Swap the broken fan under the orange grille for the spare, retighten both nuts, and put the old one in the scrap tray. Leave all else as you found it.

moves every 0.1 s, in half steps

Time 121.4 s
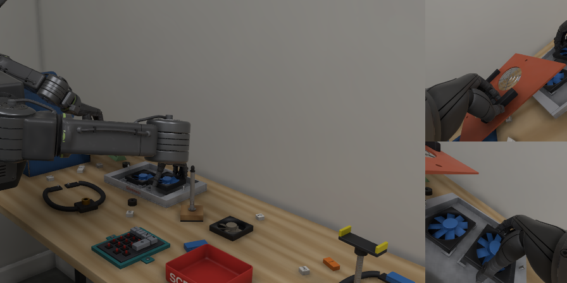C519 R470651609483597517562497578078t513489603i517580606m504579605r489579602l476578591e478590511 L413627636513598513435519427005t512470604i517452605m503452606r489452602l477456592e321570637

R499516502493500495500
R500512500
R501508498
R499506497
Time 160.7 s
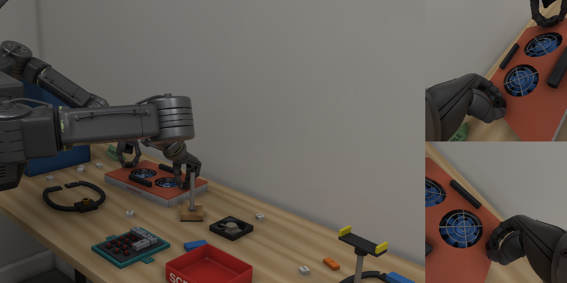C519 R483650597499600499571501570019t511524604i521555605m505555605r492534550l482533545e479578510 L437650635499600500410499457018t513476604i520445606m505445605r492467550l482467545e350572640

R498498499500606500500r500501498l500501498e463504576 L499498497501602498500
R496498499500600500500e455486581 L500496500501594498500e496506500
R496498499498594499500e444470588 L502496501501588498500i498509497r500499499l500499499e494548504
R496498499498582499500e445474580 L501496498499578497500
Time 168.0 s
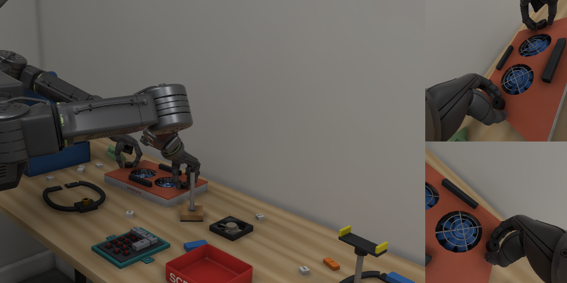C519 R483650598500600499572501569029t513518604i520559605m505560606r492535548l482535544e478573513 L437650635498600499410498457029t512481605i521440605m505439605r492465548l482465543e347579641

R500498496499380502500r500499504l501498505 L502496501503382497500i500499500m500501500r500500502l500501502
R503498499502388501500l500499503 L501498498503390499500r500500503l501502503e581502490
R504496501504398500500r500500504e512546473 L499498497500398500500t500501500r500501503l501501505e594480484
R503494503504402500500r500501503l500500501e510588474 L499500497499402502500i499500500r500501505e608448474
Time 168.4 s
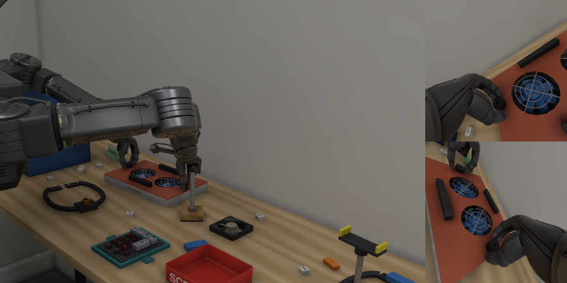C519 R483650598501600498506501600030t513518604i520560605m505560606r492534553l482533547e480574507 L437650635501600499461499408029t512482605i521439605m505440605r492466551l482467547e359580639

R503496499502396501500 L500500496501396503500m500499500l500500503e628414456
R502498494501386503500r500500502l500500501 L499498497501390503500r500500504e636400438
R498500495503410503500l500500501 L499494502504412501500r500500502e607424444
Rl500500501 Ll500500501
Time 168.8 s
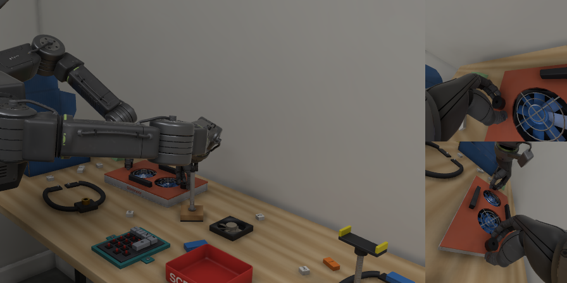C519 R484650597499600499451500587030t513518604i520560605m505560606r492534556l482533549e480589508 L438650635501600500516500401030t512482605i520439605m505439605r492466555l482467549e379566632

L496494500501480503500
R494498498501496498500
Rl501500501
hold
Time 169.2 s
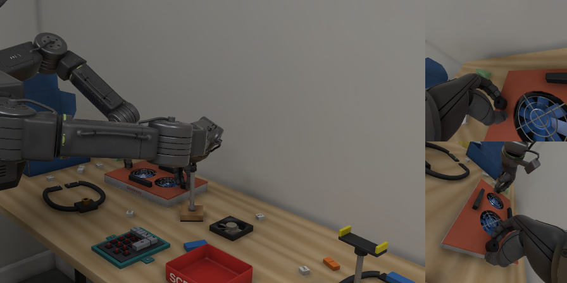C519 R483650597500600500448500585030t513518604i520560605m505560606r492534556l482533550e479590509 L437650635500600500521500402030t512482605i520439605m505439605r492466555l482467550e381565630

hold
hold
R500498500
L498498499
hold
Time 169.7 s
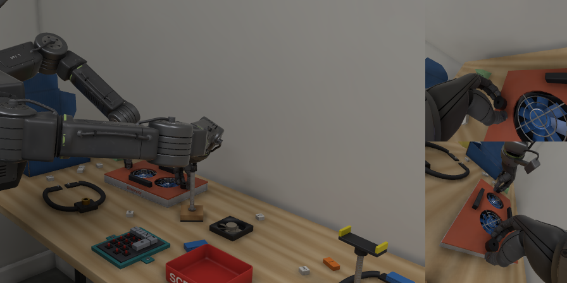C519 R484650597500600500448500585030t513518604i520560605m505560606r492534556l482533550e479590509 L437650635500600500521500402030t512482605i520439605m505439605r492466555l482467550e381565630

hold
R498498499
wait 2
R497498497500502500500t500505500i500495500m501494499 L498500499500502500500t501495500i500505500m500504500e503496497
L499500497500504500500e507490494
R497498497500504500500t500505500i500495500m500494500 Lt500495500i500505500m500504500e507486492
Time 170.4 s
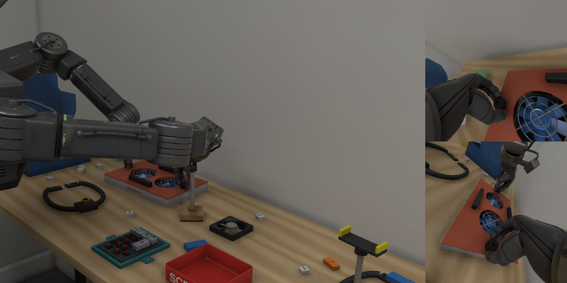C519 R484650598500600500448500586023t513521605i520557605m506556605r492534556l482533550e479590509 L437650635500600500520500402024t513479605i520442606m505442605r492466555l482467550e382564629

R496498499500504500500t500499500i500495500m500495500 L499498497500506500500t500495500i500501500m500504500
R496498499500508500500i500495500m499500500 L501498498500506500500m500504500e504490495
R497500497500512500500t500504499i499499500m500498499 L499498497500512500500t500499500i500503500m500501500e501492498
R499500497500528500500t501512497i499498499m500496498r500500498l500500499 L499500497500528500500t501494498i500506499m500503499r500500499l500500499
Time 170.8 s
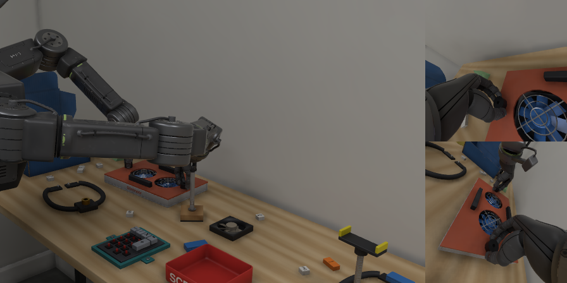C519 R483650598500600500452500588022t512520605i520554606m505555605r492534556l482533550e479590508 L437650635500600500516500401021t513477605i520443606m505443605r492466555l482467550e382562629

R499498497500546500500t502517496i499496498m500493498l500500498 L499500497501548498500t501488496i499508498m500505498r500500497l500500498
R501498498501572498500t502512497m500495498r500500497 L498500499500570500500t501485495i499509497m500507497l501500498
R499498497501588498500m500494498l500500498e510444485 L499498497500588500500l501499498e429512535
R497498497500600500500t502512497i499494499r500500498l501500498e505442498 L499498497498598499500t501485495i499509497m500508497r500500498l501499498e403538547
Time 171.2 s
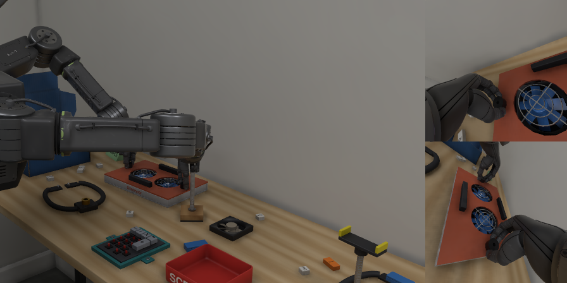C519 R484650597501600499486501599019t513523604i520554605m505555605r492534553l482533548e481583505 L437650635499600500480500402018t513475604i520444605m505444605r492466553l482467548e375561632

R496498499501602503500t501514496i499493498m499493497r500500498 L499498497499602497500r500500498e387560550
R496498499502606501500t502515496m499492497r500500498l500500498 L498498499499602497500r500500498l500500498e381570543
R496498499503614499500r500500498l500500498 L498498499501610498500e395560529
R498498499503622499500r500500498 L498498499501616498500t503485495r500500498l500500498e410540518
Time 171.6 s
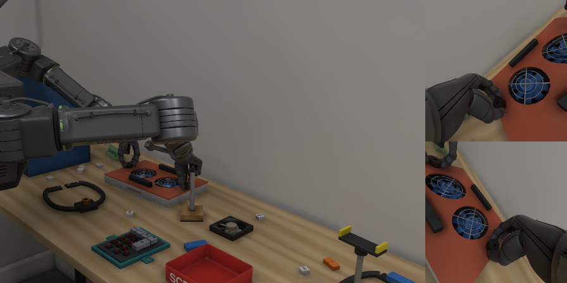C519 R483650597500600499545501589019t511523604i520554605m505555605r492534551l482533546e481577507 L437650635499600499428499431018t512475604i520445605m505444605r492466551l482466546e356571639

R498498499503622499500r500500498l500500498 L498498499501616498500
R498498499501614498500 L499498497501610498500e474486501
R498498499500604500500e461508575 L499498497501600498500t503485496r500499498l500499498e496484499
R498498499498596499500t504515496r500501499l500501499e455490579 L501496498501592498500e497514501
